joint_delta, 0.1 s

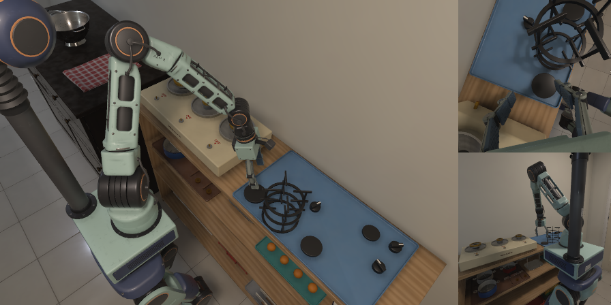R joints -48 33 -64 127 37 30 15, 444 -98 100, 16 -23 -96, -82 -58 0, 97. Torso joints 405. Base. Camera -72 -527 980, 43 49 -76, 75 -66 1

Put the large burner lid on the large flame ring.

R524523510516538475497500 B500500500
